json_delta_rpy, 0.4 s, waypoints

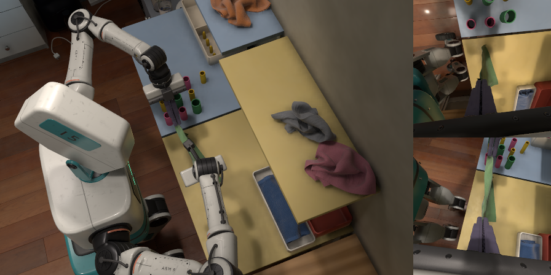R 341 -17 199, -2 40 -91, 100 6 0, 2. L 331 192 201, 2 -35 -94, 100 5 0, 2. Base. Camera 267 -600 1515, 9 46 -88, 93 -35 -9

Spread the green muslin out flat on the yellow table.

{"right": {"position": {"x": -10.1, "y": 14.1, "z": 49.0}, "rotation": {"roll": 0.3, "pitch": -0.4, "yaw": -3.5}, "grip": 0.04}, "left": {"position": {"x": -3.3, "y": 14.4, "z": 48.4}, "rotation": {"roll": 0.3, "pitch": -0.3, "yaw": 1.4}, "grip": 0.00}, "base": {"forward": -0.1, "left": 0.0, "turn_left": 0.0}}
